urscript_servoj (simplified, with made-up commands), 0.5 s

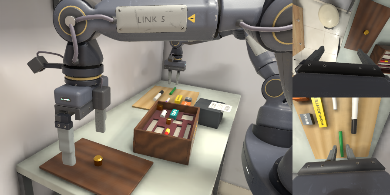R joints 39 36 26 70 -35 73 -96, 510 -463 71, 0 0 -100, 100 -6 0, 29. L joints 4 36 -12 55 -13 86 -13, 562 377 177, 0 0 -100, 0 -100 0, 110. Torso joints 370. Base. Camera 361 717 416, 23 -91 -35, -96 -26 5
right: servoj([0.6856, 0.6240, 0.4464, 1.2215, -0.6142, 1.2748, -1.6730])
right: rq_move(187)
left: servoj([0.0689, 0.6219, -0.2071, 0.9515, -0.2197, 1.4962, -0.2267])
left: rq_move(0)
set_torso([0.370])
set_base([0.000, 0.000, 0.0000])

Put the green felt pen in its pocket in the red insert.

right: servoj([0.6862, 0.6331, 0.4409, 1.2253, -0.6179, 1.2612, -1.6626])
set_base([0.000, 0.000, 0.0003])
